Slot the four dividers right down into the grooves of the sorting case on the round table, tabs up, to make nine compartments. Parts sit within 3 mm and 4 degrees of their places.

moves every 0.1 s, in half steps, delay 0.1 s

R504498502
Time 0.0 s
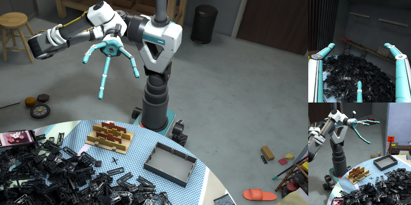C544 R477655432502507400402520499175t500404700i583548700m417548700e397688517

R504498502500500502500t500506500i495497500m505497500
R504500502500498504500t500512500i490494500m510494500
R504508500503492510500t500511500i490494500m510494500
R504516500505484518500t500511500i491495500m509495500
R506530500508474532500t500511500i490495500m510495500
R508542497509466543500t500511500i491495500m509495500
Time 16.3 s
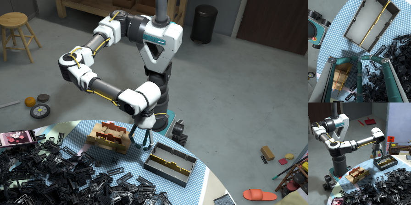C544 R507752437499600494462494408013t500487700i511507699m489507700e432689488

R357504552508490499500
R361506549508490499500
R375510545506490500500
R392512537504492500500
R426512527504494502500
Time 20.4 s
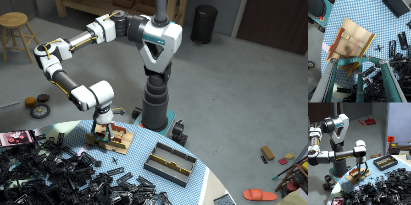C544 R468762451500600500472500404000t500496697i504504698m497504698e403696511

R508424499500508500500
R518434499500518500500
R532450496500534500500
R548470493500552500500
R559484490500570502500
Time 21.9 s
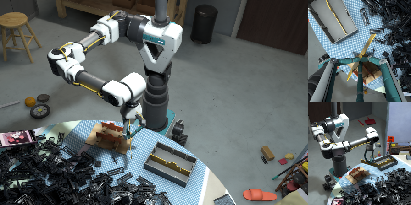C544 R497747445498600500400498497000t500496697i504504698m497504698e425687492

R575498485500592500500
R575498485500592502500
R575498487500592502500
R577498487500592502500
R575498487500592502500
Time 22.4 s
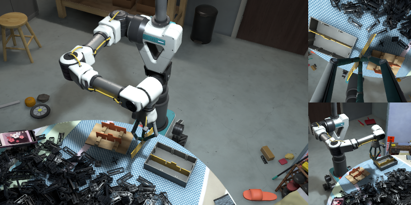C544 R513747442497600503422496563000t500496697i504504698m497504698e441687484

R575498487500592500500
R575498487500592500500
R575500485500592500500
R575502485500592500500
R573508485500590500500
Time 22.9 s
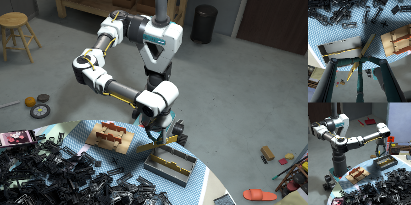C544 R528747439499600505475495597000t500496697i504504698m497504698e455687480

R573514487500590500500
R567520489500584500500
R561522490500574500500
R546522493500556500500
R530518496500536498500
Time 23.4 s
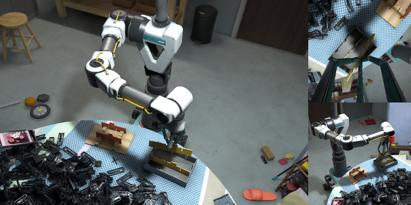C544 R540750436501600505528495596000t500496697i504504698m497504698e464688479

R516512499500520498500
hold
R504500502
hold
hold
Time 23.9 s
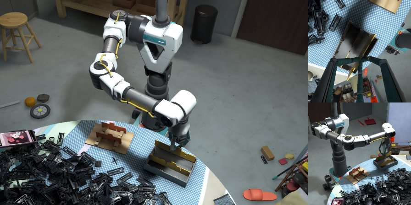C544 R544752435503600505544494590000t500496697i504504698m497504698e467690478

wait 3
R500498502
hold
hold
R500502502502502500500
R502508504502502498500
R502516504
R502520502500502498500
R502522502
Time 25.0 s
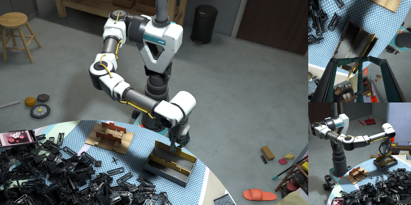C544 R545754436504600506544493589000t500496697i504504698m497504698e467691478

R502520502
R500516502
R500510502
hold
hold
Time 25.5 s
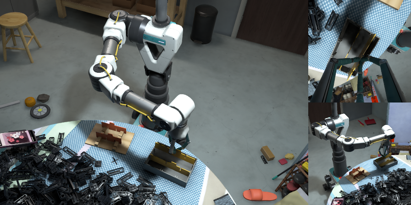C544 R545758436504600506545493589000t500496697i504504698m497504698e466693479

hold
R500502500500502500500
R500506500
R502512500
R502518500
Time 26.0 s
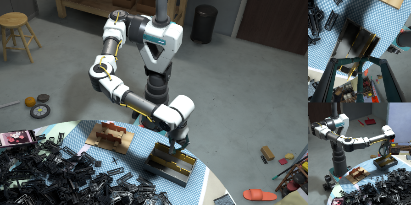C544 R545759436504600506546493589000t500496697i504504698m497504698e466693479

R502524502
R500528502
R500530502
R500530502
R500528502
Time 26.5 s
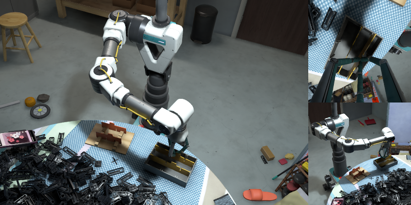C544 R545764435504600506546493589000t500496697i504504698m497504698e466696479

R500526502
R500522502
R500516502
hold
hold
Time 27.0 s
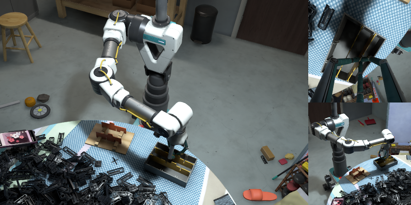C544 R545767436505600505546493589000t500496697i504504698m497504698e466698479

R502506502t500530485i463477476m537476475
R502500502t500510496i486491494m514491494
Rt500499500i500500501m500500501
R502498502t500499500i501500500m499500500
R502490502t500499499i501500499m499500499
R502476502t500499500i501500499m499500499
R500456502t500499500
